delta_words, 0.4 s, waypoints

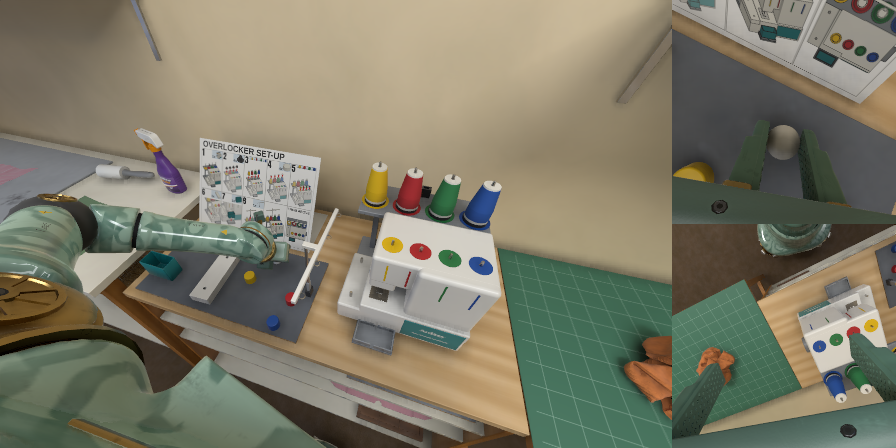R 244 2 86, 0 100 0, -87 0 49, 110. L -175 591 461, 3 87 50, 100 0 -6, 27. Base. Head 30 45. Camera 645, 0 70 71, 100 0 0

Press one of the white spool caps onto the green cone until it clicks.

R right 0 L right 9 up 146 away 1 tipaway 0 close 27 B500500500
